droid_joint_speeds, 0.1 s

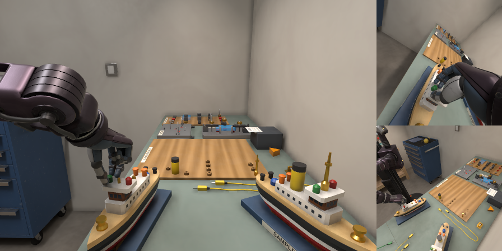R joints 77 126 -87 85 136 -68 -71, 181 -574 152, 4 4 -100, 94 34 5, 16, tips 13 25 105, 21 55 106, 6 53 105, -8 35 50, -18 34 45. Torso joints 652. Base. Camera -40 -937 357, 77 58 -26, 60 -80 -1

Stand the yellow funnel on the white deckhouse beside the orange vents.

[0.00, 0.00, 0.00, 0.00, 0.00, 0.00, 0.00, 0.75, 0.000, 0.000, 0.000, -0.001, -0.009, 0.002, 0.000, -0.011, 0.000, 0.000, 0.000, 0.000, 0.000, 0.000, 0.000, 0.000, 0.000, 0.000, 0.00]
